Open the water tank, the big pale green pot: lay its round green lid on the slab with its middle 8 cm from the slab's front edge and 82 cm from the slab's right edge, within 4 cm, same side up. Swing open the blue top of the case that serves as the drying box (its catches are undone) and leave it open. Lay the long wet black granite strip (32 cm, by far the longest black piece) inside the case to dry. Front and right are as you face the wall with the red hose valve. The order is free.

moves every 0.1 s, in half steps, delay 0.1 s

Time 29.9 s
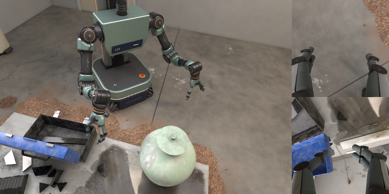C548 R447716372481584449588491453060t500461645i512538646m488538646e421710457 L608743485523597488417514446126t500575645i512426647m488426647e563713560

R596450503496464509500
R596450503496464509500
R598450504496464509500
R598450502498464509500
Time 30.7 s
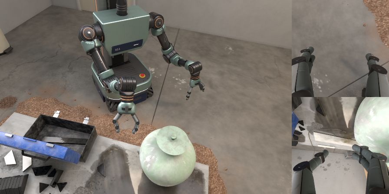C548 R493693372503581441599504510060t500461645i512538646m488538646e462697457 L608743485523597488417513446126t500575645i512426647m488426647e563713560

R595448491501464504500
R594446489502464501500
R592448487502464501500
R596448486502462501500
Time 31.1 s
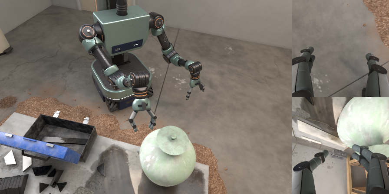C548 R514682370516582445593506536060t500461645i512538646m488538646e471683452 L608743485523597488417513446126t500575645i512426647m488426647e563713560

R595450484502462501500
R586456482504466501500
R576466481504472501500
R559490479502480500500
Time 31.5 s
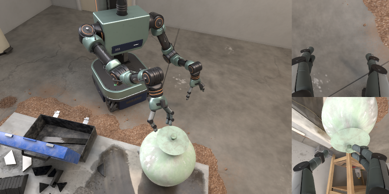C548 R532673367526584452582507557060t500461645i512538646m488538646e475668446 L608743485523597488417513446126t500575645i512426647m488426647e563713560

R540510480500488500500
R519514485
hold
R498498499500500498500
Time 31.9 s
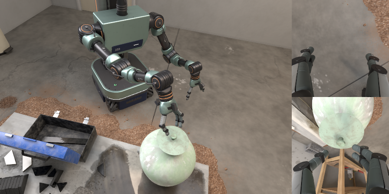C548 R542674363530585456575508566060t500461645i512538646m488538646e476656443 L608743485523597488417513446126t500575645i512426647m488426647e563713560

hold
R498502500t500504500i500496500m500496500
R501516498t500505500i500495500m500495500
R504528493i500495500m500495500
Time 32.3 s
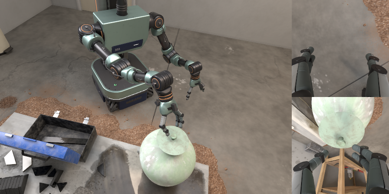C548 R542674363530584456575507566058t500462645i512537646m488537646e476657443 L608743485523597488417513446126t500575645i512426647m488426647e563713560

R505534488t500505500i500495500m500495500
R508532490t500505500i500495500m500495500
R506526492i500495500m500495500
R503518495t500504500i500495500m500495500
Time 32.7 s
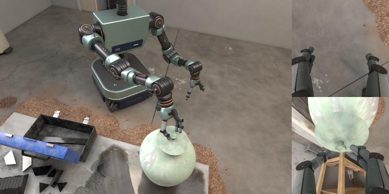C548 R544681361530585456575507565046t500468645i512531647m488531647e476657443 L608743485523597488417513446126t500575645i512426647m488426647e563713560

R501508496t500504500i500495500m500495500
Rt500504500i500495500m500495500
Rt500504500i500495500m500495500
Rt500504500i500495500m500495500
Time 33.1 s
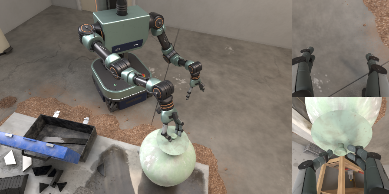C548 R544684360530585456575507566035t500473645i512525647m488525646e475656442 L608743485523597488417513446126t500575645i512426647m488426647e563713560

Rt500504500i500495500m500495500
Rt500504500i500495500m500495500
Rt500504500i500495500m500495500
Rt500504500i500495500m500495500
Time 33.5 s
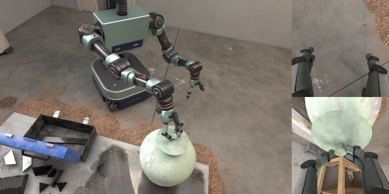C548 R544684360530584456575507566025t500477645i512519647m488519646e475656442 L608743485523597488417513446126t500575645i512426647m488426647e563713560

Rt500499500i500501500m500495500
Rt500502499i500498499m500499499
R499490502t500508498i500494498m500496498
R499482502t500511497i500492498m500495498
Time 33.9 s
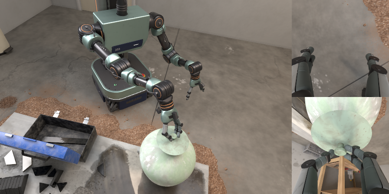C548 R544684360530585456575507566022t500478645i512518647m488516647e475656443 L608743485523597488417513446126t500575645i512426647m488426647e563713560

R498470500
R498464500i500492497m500493498
R496462501502500500500t500509497i500491497
R496466501t500510496m500492497
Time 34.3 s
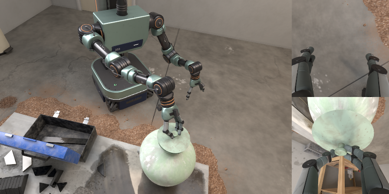C548 R545678360530584456575507566019t500480645i512517647m488516646e476653442 L608743485523597488417513446126t500575645i512426647m488426647e563713560

R498478500t500512496i500490497m500492497
Rm500491497
hold
Ri500490496
hold
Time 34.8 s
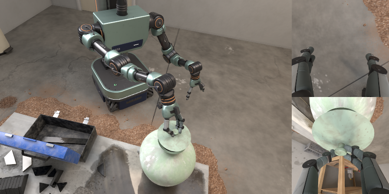C548 R544674360530585457575507566019t500480645i512517647m488515646e476649441 L608743485523597488417513446126t500575645i512426647m488426647e563713560

hold
R497496503
hold
hold
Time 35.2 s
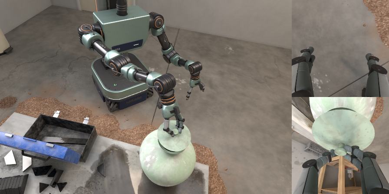C548 R544674360531585457575507566018t500480645i512516646m488515646e476649441 L608743485523597488417513446126t500575645i512426647m488426647e563713560

hold
R465488501500508500500
R428480502500516500500
R402480502500522500500
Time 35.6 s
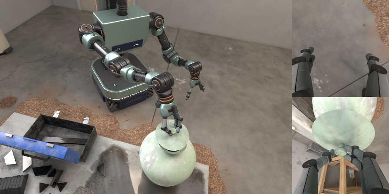C548 R537672360528585455579507561018t500480645i512516646m488515646e474656441 L608743485523597488417513446126t500575645i512426647m488426647e563713560

R393482502500524500500
R388496506500526500500
R391514511500528500500
R397536516500528500500
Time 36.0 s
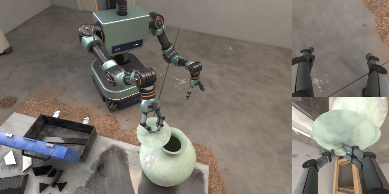C548 R514672361520584450589506545018t500480645i512516646m488515646e467672441 L608743485523597488417513446126t500575645i512426647m488426647e563713560

R406554520500524502500t500513495i500491497m500493497
R417570523500518502500
R424580527500514502500
R433586529500510500500
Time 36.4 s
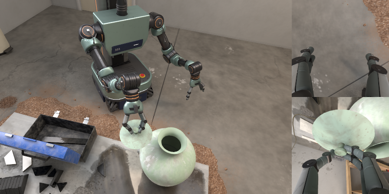C548 R498684365513584448594506533018t500480645i512516646m488515646e461686445 L608743485523597488417513446126t500575645i512426647m488426647e563713560

R442588531500506500500
R446592532
R450590531t500509497i500493498m500495499
R451594533502498501500
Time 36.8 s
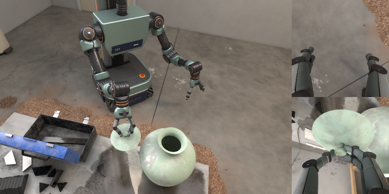C548 R483707373511584447595506530019t500480645i512517646m488515646e445706457 L608743485523597488417513446126t500575645i512426647m488426647e563713560

R453592533
R453594535500496500500
R455592534
R455596534500496500500
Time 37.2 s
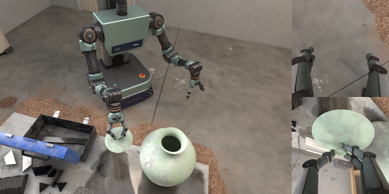C548 R473728380512585448595507532019t500480645i512517647m488515646e430716470 L608743485523597488417513446126t500575645i512426647m488426647e563713560

R457596534500494500500
R459596533500494500500
R459596533500496500500
R461598533500496500500
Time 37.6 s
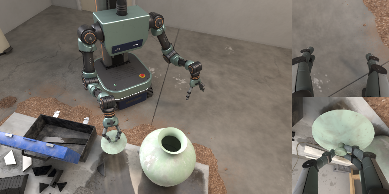C548 R464750387514585449593507536019t500480645i512517647m488515646e415721482 L608743485523597488417513446126t500575645i512426647m488426647e563713560

R464594530
R469588526
R476582520
R485570512
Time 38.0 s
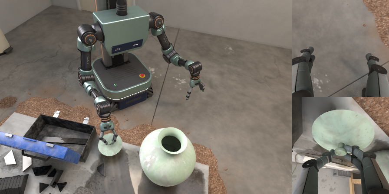C548 R458769393514585449593507537019t500480645i512517647m488515646e408721490 L608743485523597488417513446126t500575645i512426647m488426647e563713560

R493556506
R499538502t500510497m500493498
R498524500t500509497m500494498
R500510500
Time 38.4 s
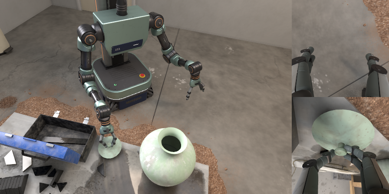C548 R457779393514585448593507537019t500480645i512517647m488515646e409722492 L608743485523597488417513446126t500575645i512426647m488426647e563713560

R500502500m500495498
hold
hold
Rt500504499i500496499m500497499
Rt500499500i500499500m500499500
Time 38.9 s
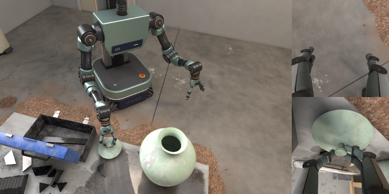C548 R457779393514585448593507537019t500480645i512518647m488516646e409722492 L608743485523597488417513446126t500575645i512426647m488426647e563713560

Rt500498500i500501500m500501500
Rt500497500i500503500m500503500
Rt500497500i500504500m500504500
Rt500492500i500509499m500510500
Rt500485500i500516499m500517500
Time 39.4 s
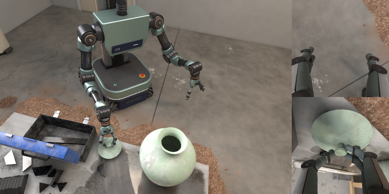C548 R457780393514585449593507537027t500476645i512521647m488519646e409722492 L608743485523597488417513446126t500575645i512426647m488426647e563713560

Rt500486500i500516499m500517500
Ri500511500
hold
hold
